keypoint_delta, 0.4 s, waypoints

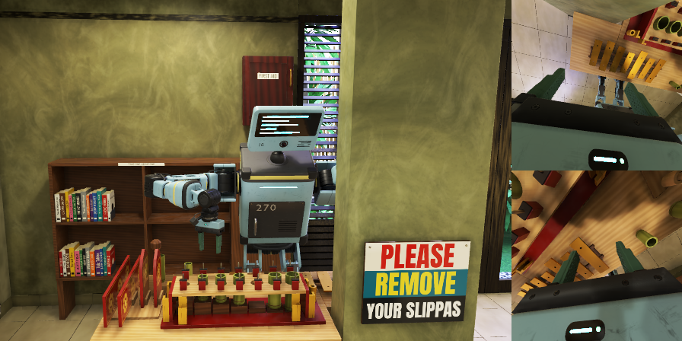R -180 607 1713, 0 100 0, -90 1 44, 68. L 391 304 1744, 0 100 0, -100 0 -7, 110. Base. Camera 1538, 0 17 99, 100 -1 0

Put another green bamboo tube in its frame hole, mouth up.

R361513567499501502499500502 L500500500 B500500500
